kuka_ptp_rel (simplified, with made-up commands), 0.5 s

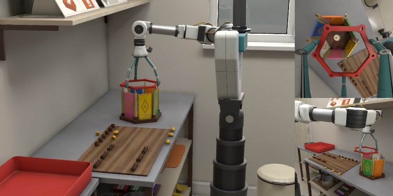R joints 75 67 -67 84 -97 97 72, 535 -424 214, -1 1 -100, -55 84 1, 175, tips 0 -97 198, 84 50 198, -85 49 198. Torso joints 361. Base. Camera -194 1854 793, 28 -92 -27, -96 -29 -1

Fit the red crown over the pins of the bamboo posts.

PTP_REL {A1 -0.71, A2 -0.31, A3 0.15, A4 -5.47, A5 -0.81, A6 -1.32, A7 -5.19}
GRIP(167.4)
